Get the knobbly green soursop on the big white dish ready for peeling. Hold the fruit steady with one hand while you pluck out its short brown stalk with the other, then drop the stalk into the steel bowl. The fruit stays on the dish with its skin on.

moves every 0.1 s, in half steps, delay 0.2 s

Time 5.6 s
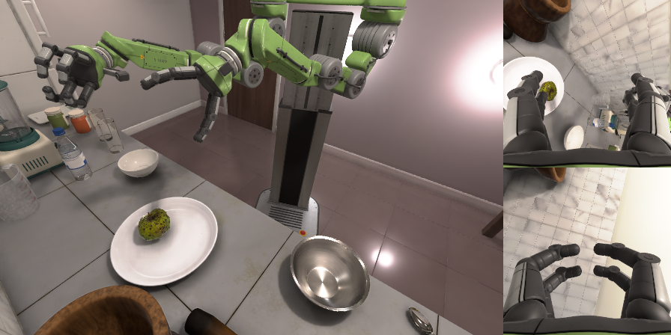C538 R403538364499514401541410487018t518483630i518517630m482517630r482484630e465543471 L458551366432545442434428521126t518574647i518426647m482426647r482574647e560550444

R506466522522448565500 L460480508446526475500
R517466536516442561500e438446481 L460480508444524476500
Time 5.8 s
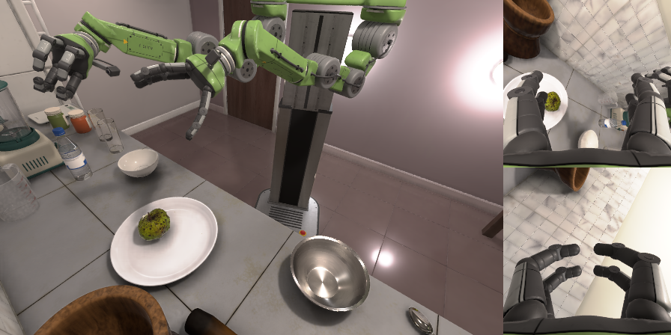C538 R402536365509522403560421487018t518483630i518517630m482517630r482484630e462540469 L455549366431542441432436535126t518574647i518426647m482426647r482574647e559549444

R532464553510438562500e449458487 L460480508443522474500e487498500
R537472558502438568500 L461480506443520474500
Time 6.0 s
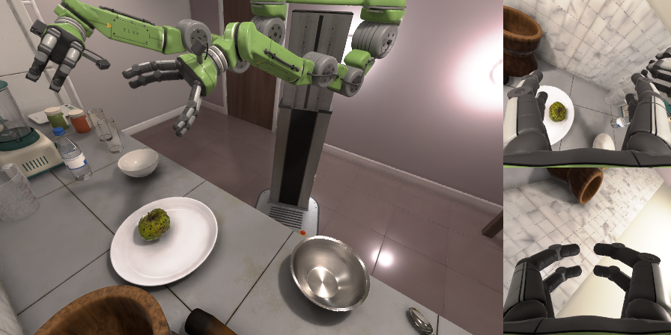C538 R403532368524534409581441499018t518483630i518517630m482517630r482484630e452528466 L449546366428535439430456557126t518574647i518426647m482426647r482574647e556548445

R536474552490440571500 L463478507446518475500
R530484539488452559500 L472486507457512481500
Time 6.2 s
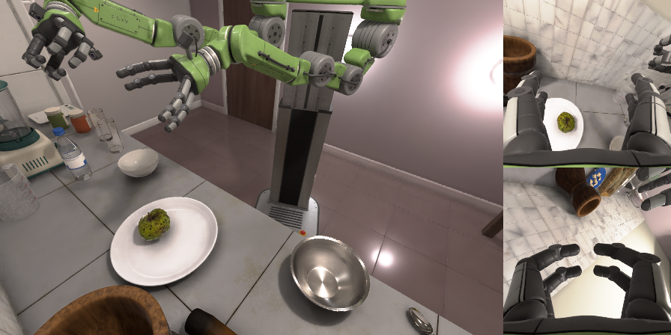C538 R407529374534542416591462518018t518483630i518517630m482517630r482484630e449525466 L444544367427529438432476569126t518574647i518426647m482426647r482574647e554547445

R524488526492468539500 L482488504472508487500
R516494515496484520500 L495496503486504494500
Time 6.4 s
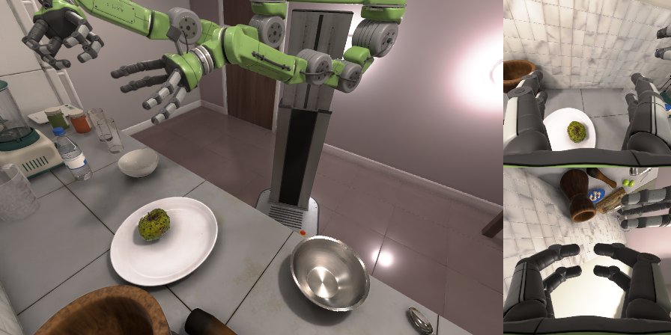C538 R409527378539547421592484536018t518483630i518517630m482517630r482484630e448522466 L440542367426525437434493575126t518574647i518426647m482426647r482574647e552546445

R512498506499494507500 L501496502
hold
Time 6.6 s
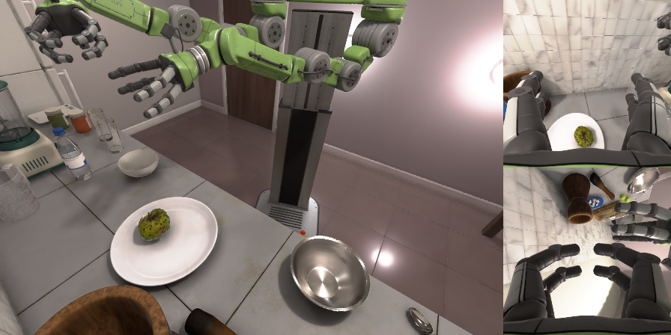C538 R410527380540549422590493542018t518483630i518517630m482517630r482484630e448521466 L439542367426523437435500576126t518574647i518426647m482426647r482574647e551546445

hold
hold
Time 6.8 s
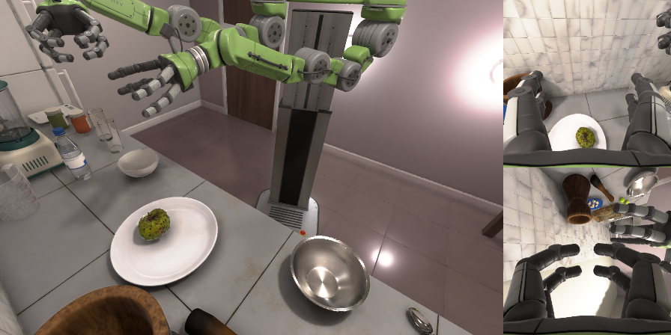C538 R411527380540549423590494543018t518483630i518517630m482517630r482484630e449521466 L439542367426523437435500576126t518574647i518426647m482426647r482574647e551546445

hold
L506498504
L509496505
hold
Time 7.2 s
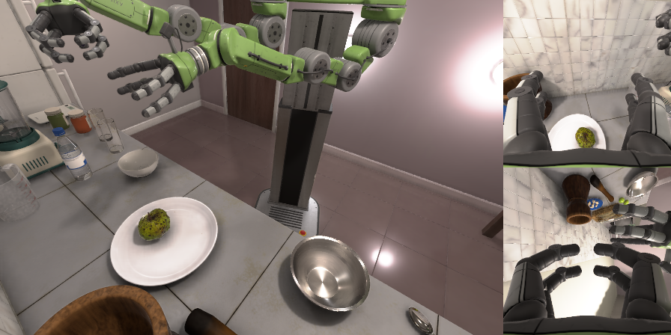C538 R411527380540549423590493543018t518483630i518517630m482517630r482484630e449521466 L439542367426523437435500576126t518574647i518426647m482426647r482574647e551546445

hold
hold
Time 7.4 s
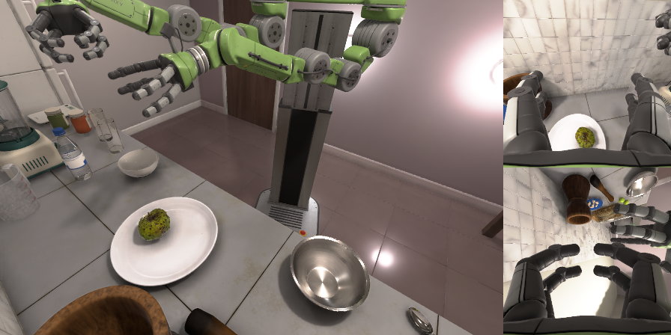C538 R411527380540549423590493543018t518483630i518517630m482517630r482484630e449521466 L439542368426523437435500576126t518574647i518426647m482426647r482574647e551546445

R504500505
R504504505e496506497 L505502502e496510497
R506512504 L506510504e497516499
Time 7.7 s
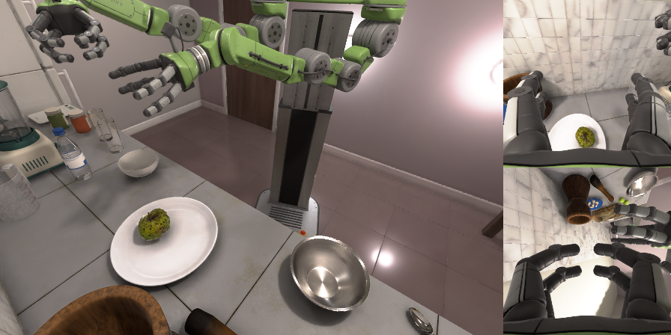C538 R411527380540549423590493543018t518483630i518517630m482517630r482484630e448521466 L440542368426523437435500576126t518574647i518426647m482426647r482574647e551546445

R506520504e499520498 L504522503e496522497
R506526504e499524498 L504526503e496526497
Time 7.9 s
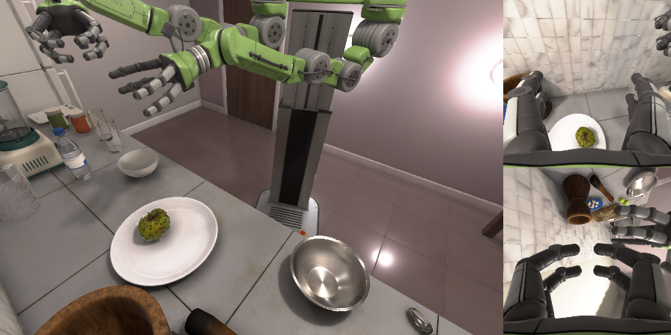C538 R410528380540549423590493543018t518483630i518517630m482517630r482484630e448523466 L440543368426523437435500576126t518574647i518426647m482426647r482574647e551548445

R506534504e499534498 L504536503e496536497
R506542504e499542498 L505542502e496542497
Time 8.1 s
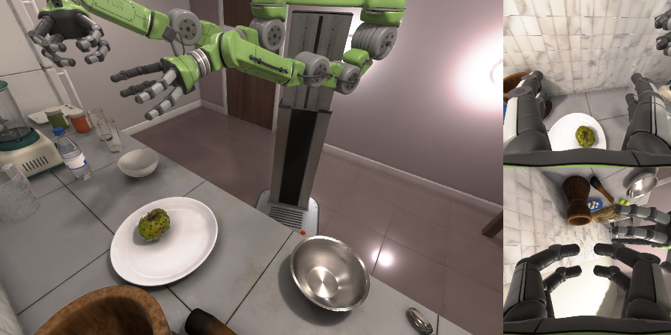C538 R410530380540549423590493543018t518483630i518517630m482517630r482484630e448526466 L440545368426523437435500576126t518574647i518426647m482426647r482574647e551551445

R506550504e499548498 L504548503e496546497
R506556504e499554498 L504554503e496550497
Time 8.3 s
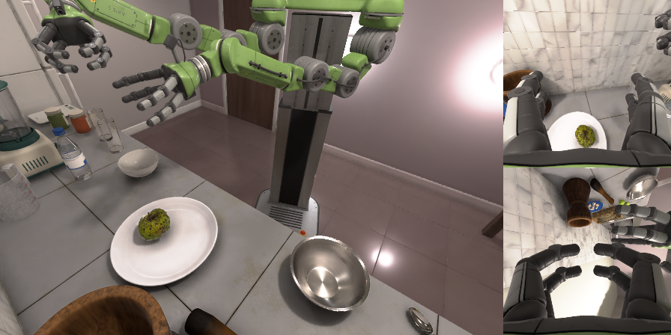C538 R410534380540549423590493543018t518483630i518517630m482517630r482484630e448530466 L440550368426523437435500576126t518574647i518426647m482426647r482574647e551556445

R506554504e499554498 L504554503e496550497
R506552504e499550498 L505550502e496548497
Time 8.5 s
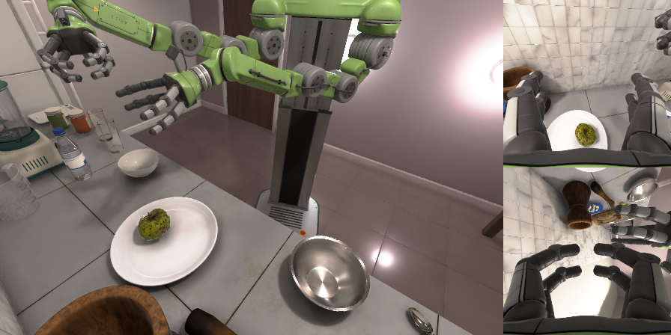C538 R410540380540549423590493543018t518483630i518517630m482517630r482484630e448536466 L440555368426523437435500576126t518574647i518426647m482426647r482574647e551561445

R507544505e499544498 L505544502e496544497
R507546505e499544498 L505546502e496544497
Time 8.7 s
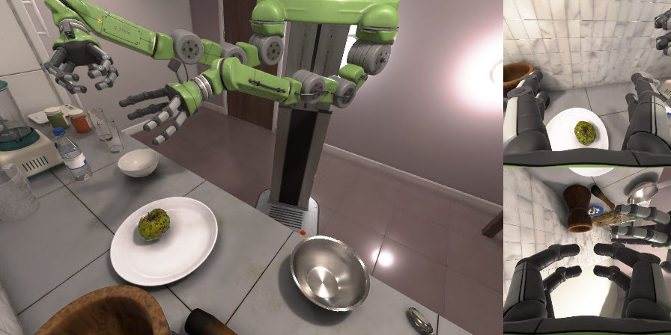C538 R410546380540549423590493543018t518483630i518517630m482517630r482484630e448542466 L440561368426523437435500576126t518574647i518426647m482426647r482574647e551567445

R506544504e499544498 L504546503e496544497
R506546504e499544498 L504546503e496544497
